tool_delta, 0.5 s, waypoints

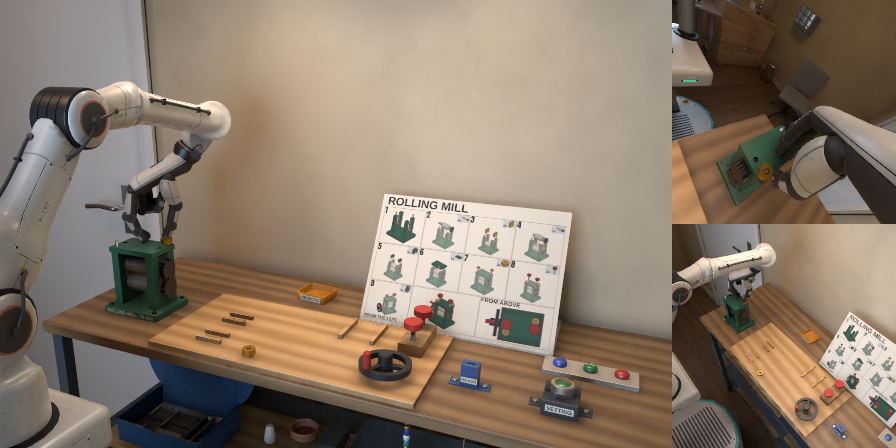R -422 430 1398, 0 100 0, -100 0 -9, 27, tips 19 44 176, 34 92 178, 9 93 178, -14 58 94, -30 55 85. Base. Camera 609, 0 28 96, 100 0 0

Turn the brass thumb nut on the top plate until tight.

R521477500500499500504t501496501i501500500r500500499l500500500 B500500500
